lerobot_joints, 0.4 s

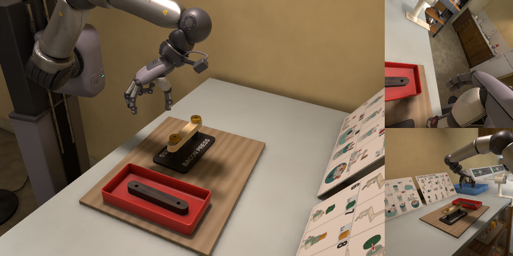R joints 151 4 -12 74 -21 -106 140, 434 -305 194, 0 0 -100, -90 -44 0, 61, tips 13 2 104, 20 76 105, 5 76 105, -8 34 55. Torso joints 666. Base. Camera 682 -906 559, -21 81 -54, 97 26 3
{"j1.pos": 150.8, "j2.pos": 4.0, "j3.pos": -12.1, "j4.pos": 73.6, "j5.pos": -20.8, "j6.pos": -105.9, "j7.pos": 140.2, "grip.pos": 76, "thumb_x.pos": 12.9, "thumb_y.pos": 2.3, "thumb_z.pos": 104.4, "index_x.pos": 19.6, "index_y.pos": 76.0, "index_z.pos": 105.4, "middle_x.pos": 4.9, "middle_y.pos": 75.8, "middle_z.pos": 105.0, "ring_x.pos": -8.1, "ring_y.pos": 34.1, "ring_z.pos": 55.1, "t1.pos": 666.0, "forward.pos": 0.0, "left.pos": 0.0, "turn_left.pos": 0.0}

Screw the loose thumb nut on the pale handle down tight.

{"done": true}
